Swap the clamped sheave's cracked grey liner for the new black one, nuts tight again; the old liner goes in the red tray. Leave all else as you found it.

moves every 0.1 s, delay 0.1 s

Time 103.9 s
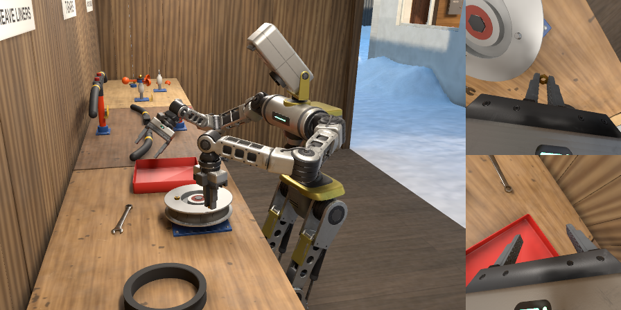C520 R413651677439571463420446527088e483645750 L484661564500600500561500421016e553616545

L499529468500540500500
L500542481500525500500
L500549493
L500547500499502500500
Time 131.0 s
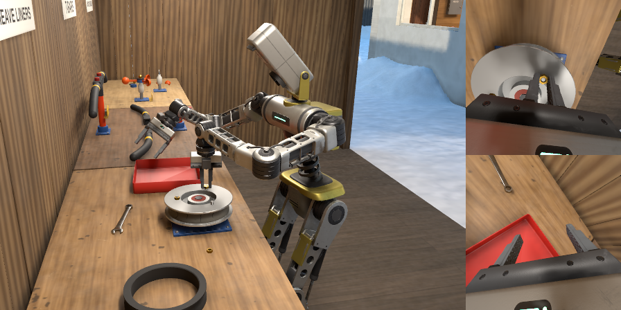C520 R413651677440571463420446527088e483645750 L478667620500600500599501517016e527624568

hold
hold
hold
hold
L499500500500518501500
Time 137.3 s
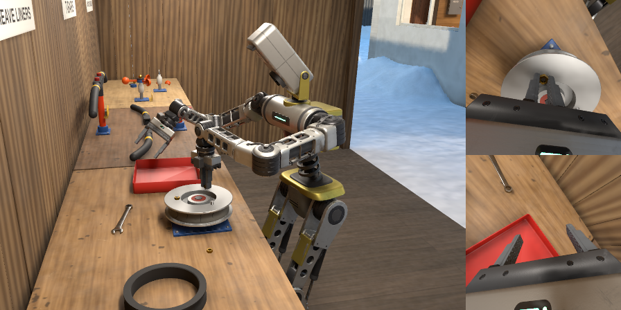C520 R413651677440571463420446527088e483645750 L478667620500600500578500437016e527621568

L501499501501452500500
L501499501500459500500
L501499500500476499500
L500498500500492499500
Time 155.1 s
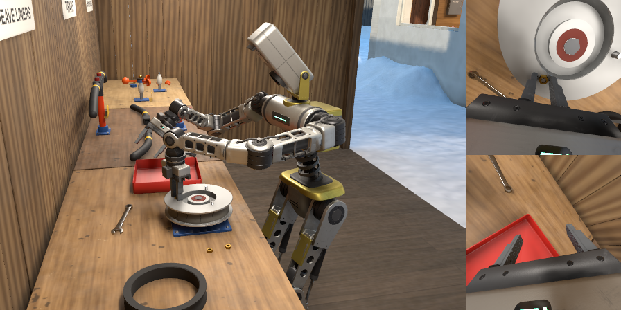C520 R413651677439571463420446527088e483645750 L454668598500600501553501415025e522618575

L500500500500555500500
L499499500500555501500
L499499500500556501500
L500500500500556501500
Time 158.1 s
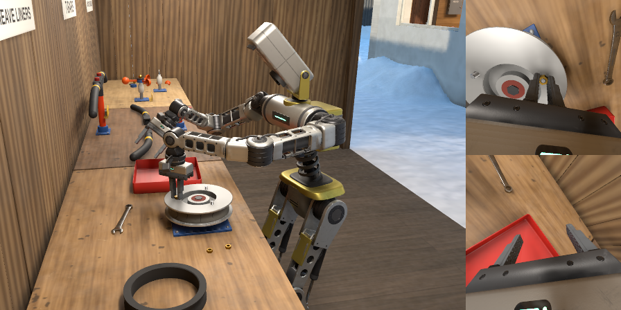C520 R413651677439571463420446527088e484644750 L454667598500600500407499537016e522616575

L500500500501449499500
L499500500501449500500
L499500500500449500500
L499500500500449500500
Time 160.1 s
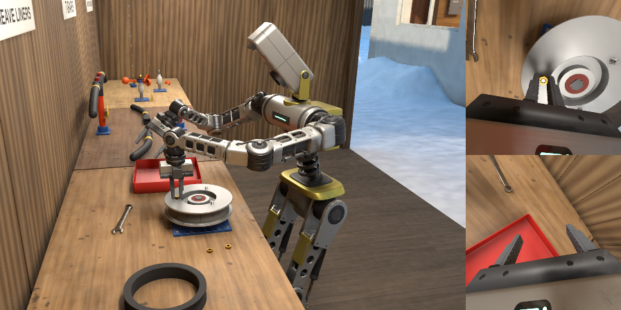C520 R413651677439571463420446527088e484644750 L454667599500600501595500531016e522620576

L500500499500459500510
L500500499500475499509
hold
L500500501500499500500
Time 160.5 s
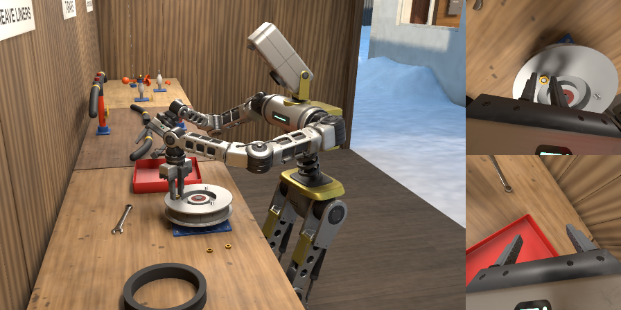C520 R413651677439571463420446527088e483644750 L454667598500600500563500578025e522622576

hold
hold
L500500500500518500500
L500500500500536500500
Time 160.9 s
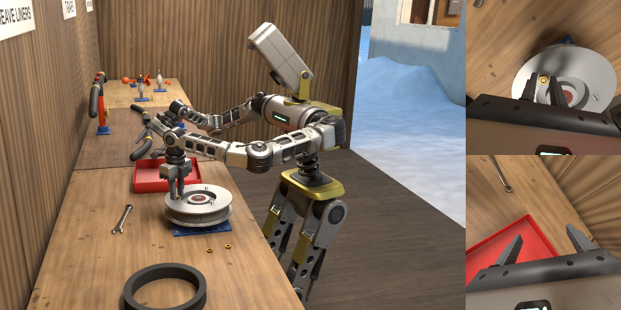C520 R413651677439571463420446527088e483644750 L454667598500600500562500578025e522622576

L500500500500547500500
L500500500500552501500
L500500500500555501500
L500500500500556500500
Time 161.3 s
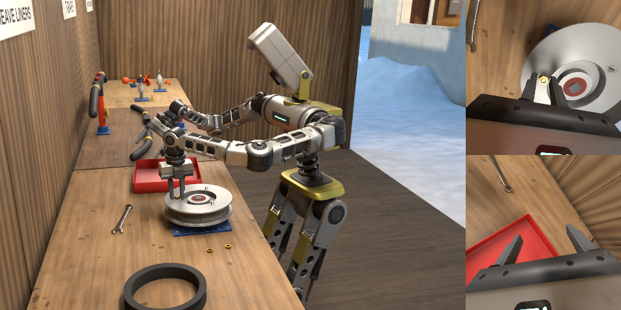C520 R413651677439571463420446527088e483644750 L454667598500600501597500525025e522620576

L500500500500556500500
L500500500500556500500
L500500499500555501500
L499499500500555501500
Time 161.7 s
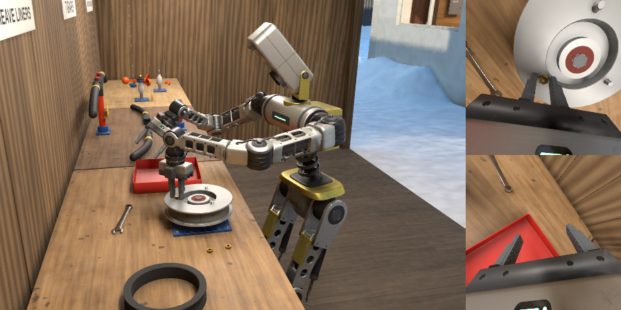C520 R413651677439571463420446527088e483644750 L454667598500600501583500444025e522619575

L500500500500556500500
L500500500500556500500
L500500500500556501500
L500500500500556501500
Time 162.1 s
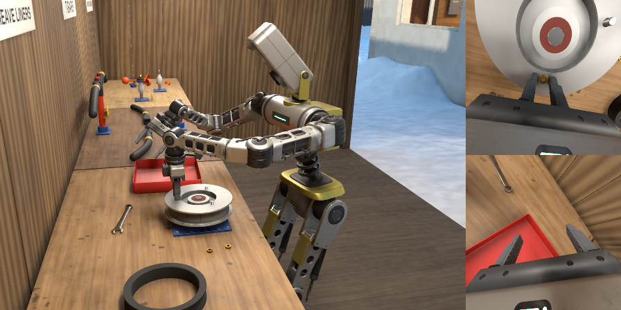C520 R413651677439571463420446527088e483644750 L454667598500600501514501401025e522617575

L500500500500555500500
L500500500500555500500
L500500500500556501500
L500500500500556501500
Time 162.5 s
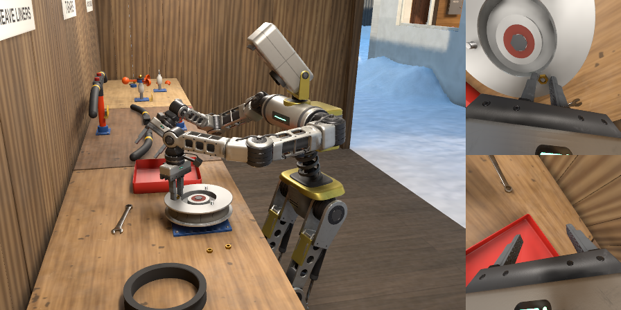C520 R413651677439571463420446527088e483644750 L454667598500600501436501423025e522616575

L500500500500555500500
L500500500500555500500
L500500500500556500500
L500500500500556501500
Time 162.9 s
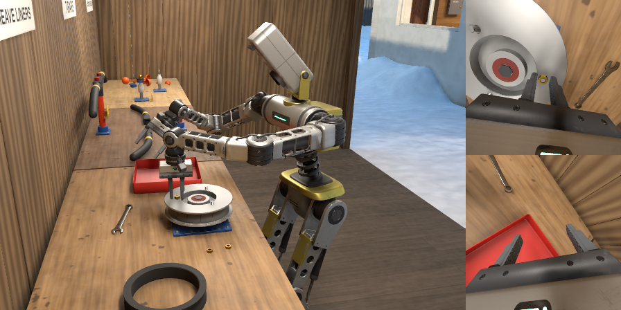C520 R413651677439571463420446527088e483644750 L454667598500600501400500496025e522615575

L500500500500556501500
L500500500500555500500
L500500500500550500500
L500500500500541500500
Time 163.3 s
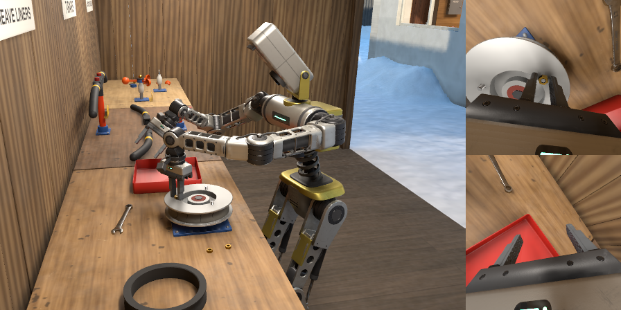C520 R413651677439571463420446527088e483644750 L454667598500600501430499572025e522614575

L500500500500524500500
L500500500500509500500
hold
L500500500500500500483
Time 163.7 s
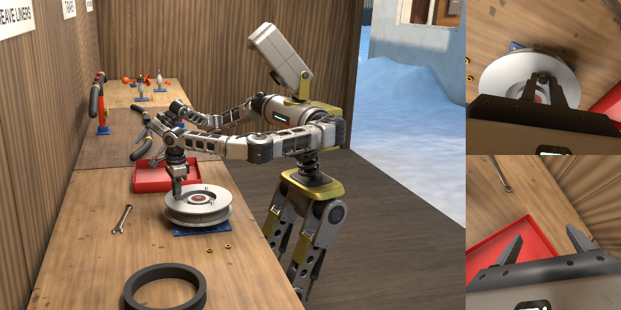C520 R413651677439571463420446527088e483644750 L454667598500600501464499593025e522614575

hold
L500500500
hold
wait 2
L500500500500482500500
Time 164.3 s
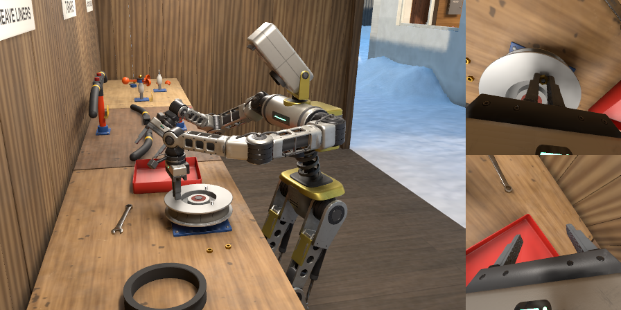C520 R413651677439571463420446527088e483644750 L454667598500600501464499593016e522614575

L500500500500464500500
L500500500500453500500e500505500
L500500500500448500500
L500500500500445500500
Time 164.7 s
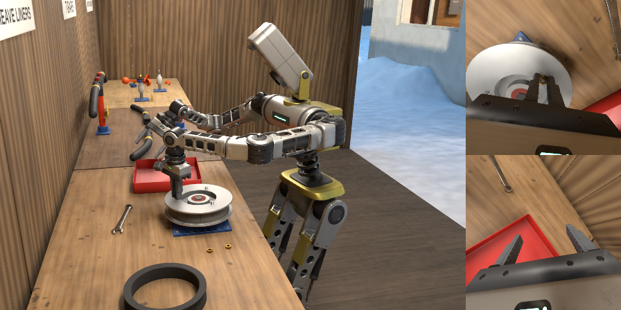C520 R413651677439571463420446527088e483645750 L454667598500600501427499568016e522615575

L500500500500444499500
L500500500500444499500
L500500500500444500500
L499500500500444500500
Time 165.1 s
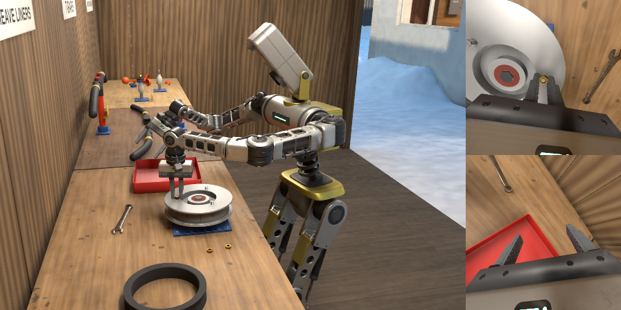C520 R413651677439571463420446527088e483645750 L454667598500600500400500492016e522616575

L499500500500444499500
L499500500500445500500
L499500500500445500500
L499500500501444500500
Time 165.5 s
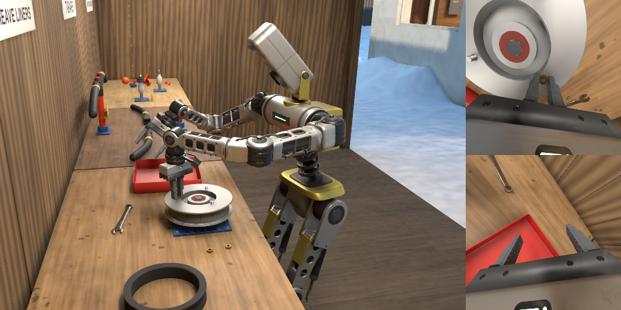C520 R413651677439571463420446527088e483645750 L454667598500600500439500420016e522616575

L499500500500444500500
L499500500500444500500
L499500500500444500500
L499500499500444500500
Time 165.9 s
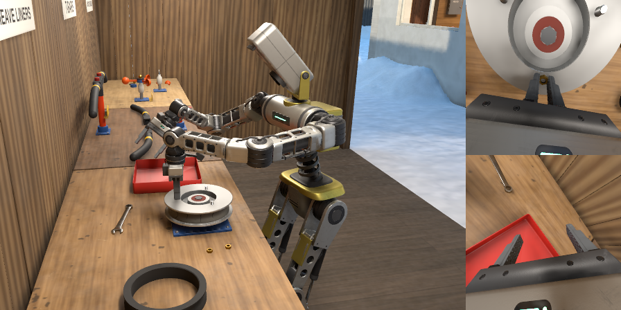C520 R413651677439571463420446527088e483645750 L454667598500600501519500402016e522617575

L499500499500444500500e499506502
L499500499500444500500
L499500499500445500500
L499500499500445500500
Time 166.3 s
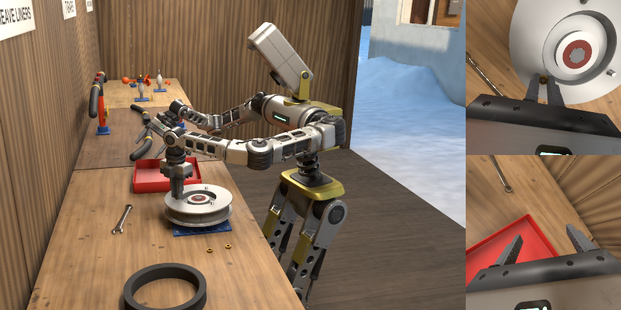C520 R413651677439571463420446527088e483644750 L454667599500600500586500448016e522619575

L499500499500444500500
L499500499500444500500
L499500499501445500500
L500500499501450500500
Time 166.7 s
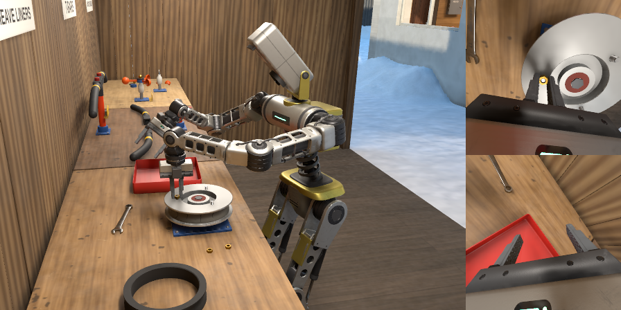C520 R413651677439571463420446527088e483645750 L454667599500600500596500529016e522620576

L500500499500458500510
L500500499500475499509
hold
L500500501500499500500
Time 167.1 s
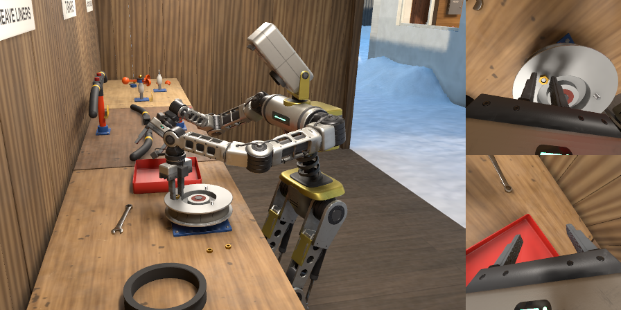C520 R413651677439571463420446527088e483645750 L454667598500600500563500578025e522621576

hold
L500500500
hold
hold
L500500500500517500500
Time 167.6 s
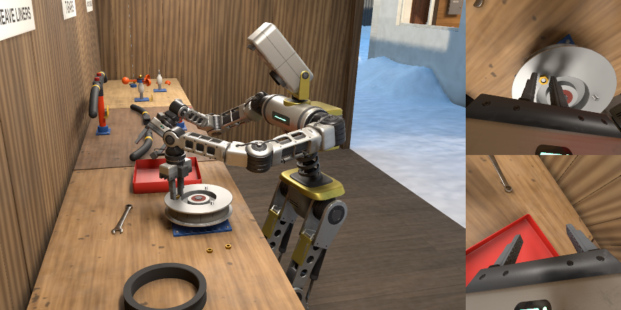C520 R413651677439571463420446527088e483645750 L454667598500600500562500578025e522621576

L500500500500536500500
L500500500500547500500
L500500500500553500500
L500500500500555501500
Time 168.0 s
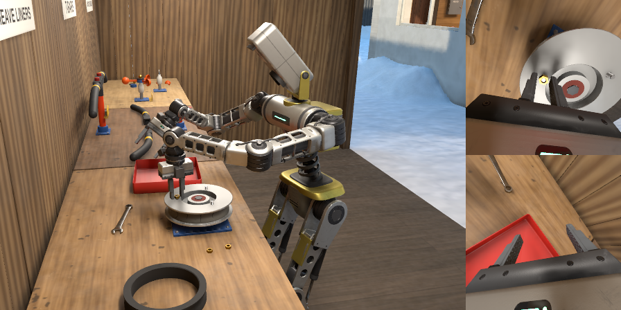C520 R413651677439571463420446527088e483645750 L454667598500600500594500534025e522620576

L500500500500555501500
L500500500500556500500
L500500500500556500500
L500499500500556500500
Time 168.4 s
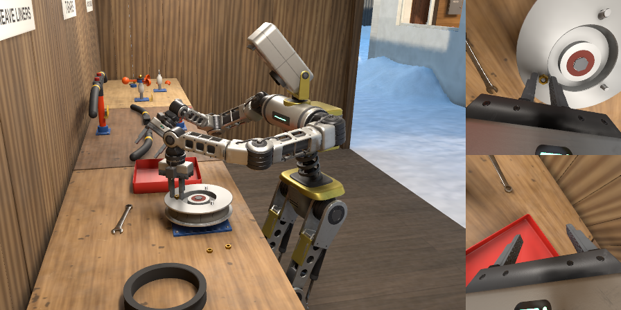C520 R413651677439571463420446527088e483645750 L454667598500600500588500453025e522619575

L500500500500556500500
L500500500500555500500
L500500500500555501500
L500500500500556501500
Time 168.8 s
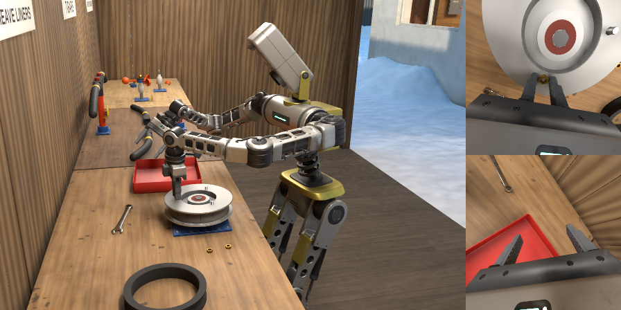C520 R413651677439571463420446527088e483645750 L454667598500600501525501403025e522617575

L500500500500556500500
L499500500500555500500
L500500500500555501500
L500500500500556501500
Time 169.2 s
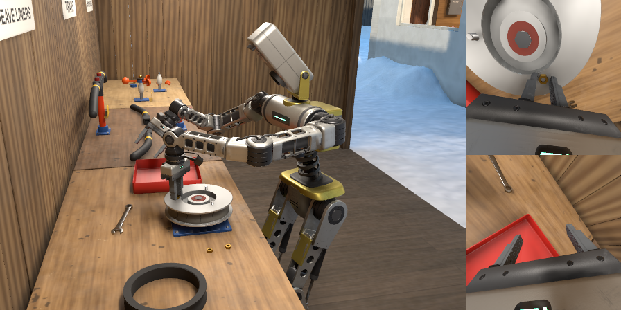C520 R413651677439571463420446527088e483645750 L454667598500600501445500417025e522616575

L500500499500556500500
L500500500500556500500
L500500500500556500500
L500500500500555500500
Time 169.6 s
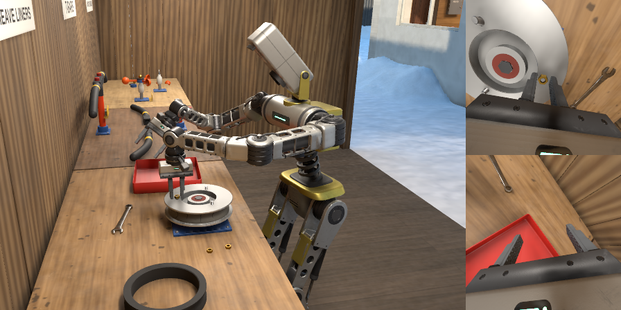C520 R413651677439571463420446527088e483645750 L454667598500600501401500486025e522615575

L500500500500555501500
L500500500500556501500
L500500500500555500500
L500500500500550500500
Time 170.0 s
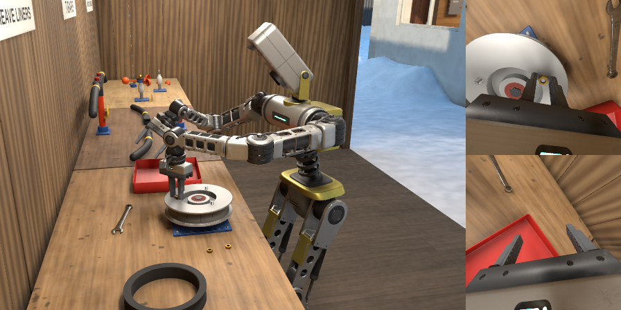C520 R413651677439571463420446527088e483645750 L454667598500600501423499564025e522614574

L500500500500542500500
L500500500500525500500
hold
hold
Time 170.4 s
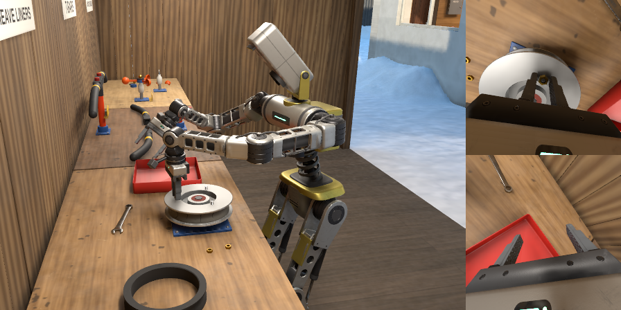C520 R413651677439571463420446527088e483645750 L454667598500600501464499593025e522614575

L500500500500500500483
hold
hold
hold
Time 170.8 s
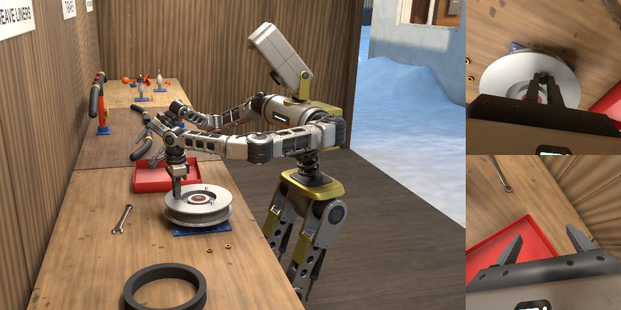C520 R413651677439571463420446527088e483645750 L454667598500600501464499593016e522614575

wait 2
L500500500500482500500
L500500500500464500500
L500500500500455500500e500505500
L500500500500452500500
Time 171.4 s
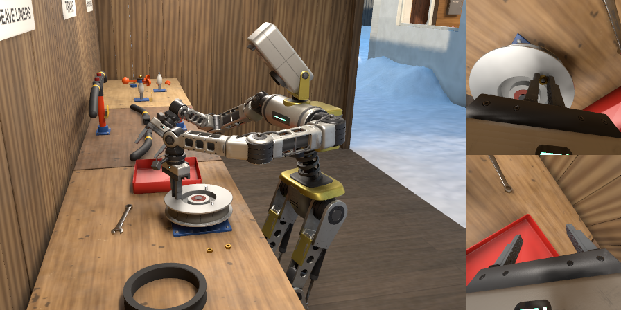C520 R413651677439571463420446527088e483645750 L454667598500600501434499575016e522614575

L500500500500450500500
L500500500500449500500
L500500500500449499500
L500499500500449499500
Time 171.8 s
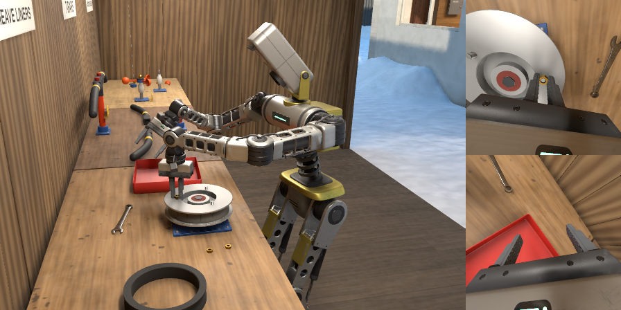C520 R413651677439571463420446527088e483645750 L454667598500600500400500510016e522615574

L499499501500449500500
L499499500500449500500
L499499500500449500500
L499499500500449500500
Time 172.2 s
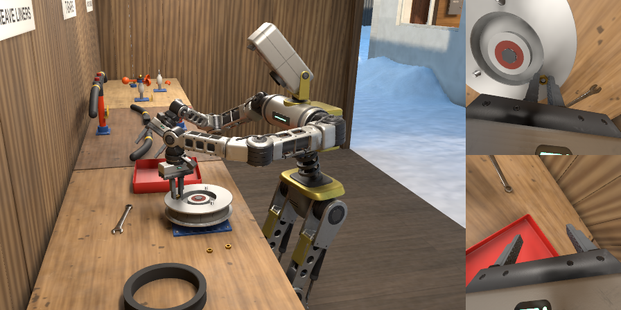C520 R413651677439571463420446527088e483645750 L454667598500600500422500438016e522616575

L499499500500449500500
L499499500500449500500
L499499500500449500500
L499499500500449500500
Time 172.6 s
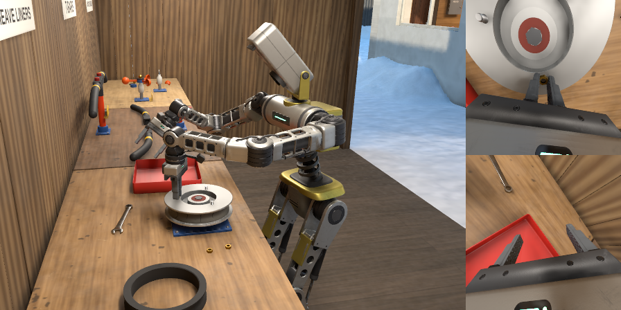C520 R413651677439571463420446527088e483645750 L454667598500600501487501401016e522617575

L499499500500449500500
L499499499500449500500
L499499499500449500500e500505501
L499499499500449500500
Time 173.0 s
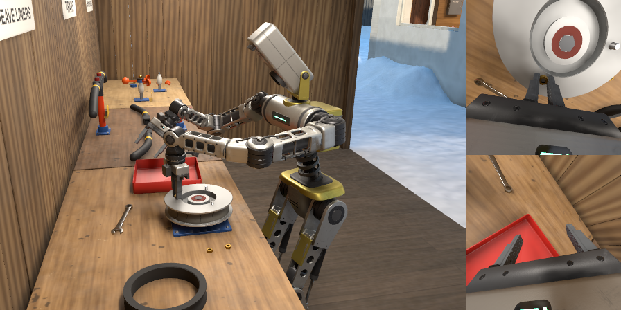C520 R413651677439571463420446527088e483645750 L454667599500600501559501419016e522617575

L499499499500449500500
L499499499500450500500
L499499499500453500500
L499499499500459500500
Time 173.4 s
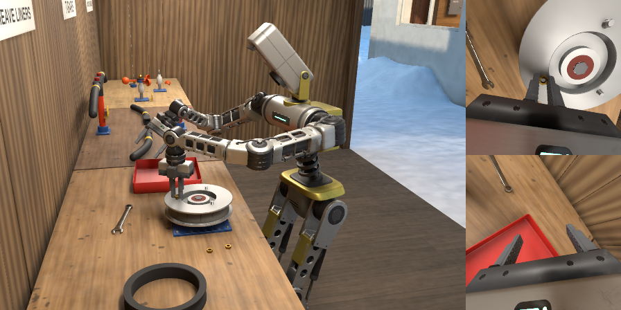C520 R413651677439571463420446527088e483645750 L454666599500600501598501482016e522619575

L500498499500475500500
L500497499
hold
hold
